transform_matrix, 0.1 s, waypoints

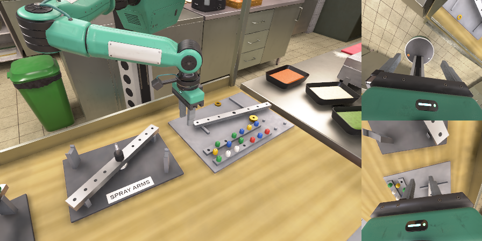R 541 -439 103, 0 0 -100, -90 44 0, 38. L 371 26 353, 1 0 -100, 0 -100 0, 110. Base. Camera 823 -899 549, -42 64 -65, 83 56 1
right matrix: -0.442 -0.897 0.001 0.541 -0.897 0.442 -0.003 -0.439 0.002 -0.002 -1.000 0.103; gripper: 0.038
left matrix: 1.000 0.000 0.006 0.371 0.000 -1.000 -0.003 0.026 0.006 0.003 -1.000 0.353; gripper: 0.110
base: 0.000 0.000 0.000

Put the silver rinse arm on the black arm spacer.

right matrix: -0.405 -0.914 0.006 0.570 -0.914 0.405 0.002 -0.373 -0.004 -0.005 -1.000 0.087
left matrix: 1.000 0.000 -0.001 0.370 0.000 -1.000 0.001 0.026 -0.001 -0.001 -1.000 0.353
base: 0.001 0.000 0.000
